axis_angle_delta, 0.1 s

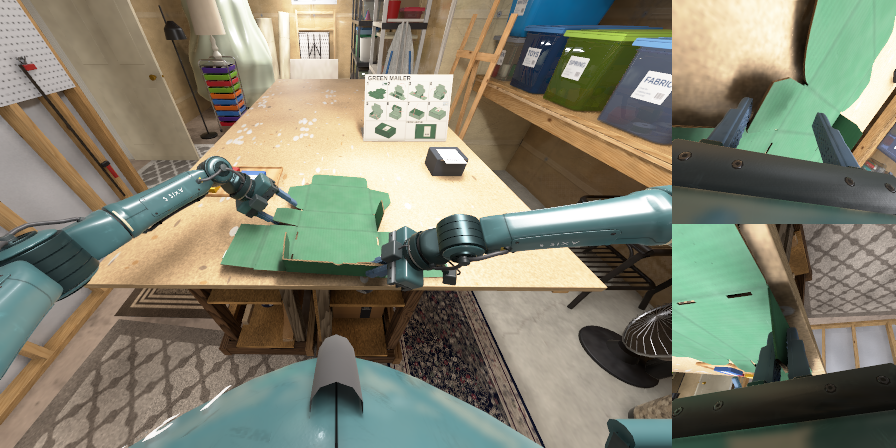R 413 -83 51, 29 53 -80, -96 16 -24, 9. L 620 154 49, 24 -59 -77, 29 -71 64, 70. Base. Head 0 43. Camera 112 -1 471, 73 0 -68, 0 -100 0

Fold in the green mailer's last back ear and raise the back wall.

right position: 0.5 0.4 -0.5; rotation: -0.48 0.87 0.07 7.8; gripper: 0.0
left position: 0.0 0.0 0.0; rotation: -0.95 0.31 0.03 0.1; gripper: 7.0
base: 0.0 0.0 0.0
